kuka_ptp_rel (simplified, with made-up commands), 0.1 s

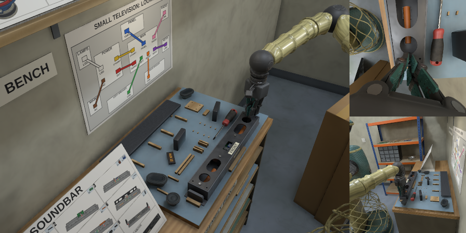R joints 124 77 56 133 95 84 5, 513 -359 87, 0 1 -100, 75 -66 0, 7. Torso joints 570. Base. Camera 631 727 897, 15 -77 -62, -98 -18 -1

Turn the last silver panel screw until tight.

PTP_REL {A1 -0.28, A2 -0.06, A3 0.33, A4 0.19, A5 0.07, A6 -0.03, A7 10.75}
GRIP(0.0)
